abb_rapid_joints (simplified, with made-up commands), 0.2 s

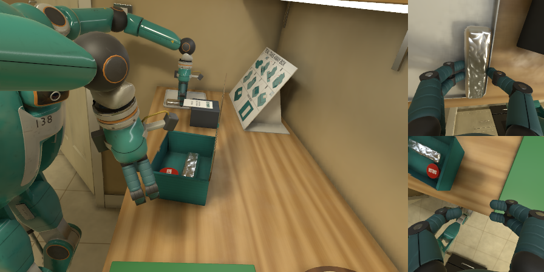R joints 101 87 -89 120 -76 61 -62, 428 -232 152, 18 25 -95, 42 -89 -16, 45, tips 0 -32 130, 12 30 131, -12 30 130. L joints 53 89 -57 80 -77 75 -83, 429 525 26, -1 -12 -99, 8 -99 12, 38, tips 0 28 145, 12 -27 147, -12 -27 146. Torso joints 479. Base. Camera 516 -632 466, 2 89 -46, 99 3 11
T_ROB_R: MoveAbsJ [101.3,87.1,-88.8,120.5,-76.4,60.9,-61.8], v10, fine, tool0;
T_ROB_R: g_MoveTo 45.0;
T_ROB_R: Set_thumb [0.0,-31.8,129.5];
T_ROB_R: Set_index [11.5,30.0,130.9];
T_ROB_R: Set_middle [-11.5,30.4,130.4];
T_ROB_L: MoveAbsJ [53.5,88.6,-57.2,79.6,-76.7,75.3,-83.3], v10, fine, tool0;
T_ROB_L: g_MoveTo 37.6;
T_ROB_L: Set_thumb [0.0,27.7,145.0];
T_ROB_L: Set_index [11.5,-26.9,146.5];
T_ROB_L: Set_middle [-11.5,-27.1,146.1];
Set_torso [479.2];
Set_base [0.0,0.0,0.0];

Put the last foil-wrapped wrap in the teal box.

T_ROB_R: MoveAbsJ [101.2,87.2,-88.8,120.5,-76.4,60.9,-61.8], v10, fine, tool0;
T_ROB_R: Set_thumb [0.0,-32.1,130.3];
T_ROB_R: Set_index [11.5,30.8,130.7];
T_ROB_R: Set_middle [-11.5,30.4,130.7];
T_ROB_L: MoveAbsJ [55.1,90.4,-56.2,80.5,-76.0,78.0,-82.9], v150, fine, tool0;
T_ROB_L: g_MoveTo 23.1;
T_ROB_L: Set_thumb [0.0,22.2,143.6];
T_ROB_L: Set_index [11.5,-22.0,144.9];
T_ROB_L: Set_middle [-11.5,-23.0,145.4];
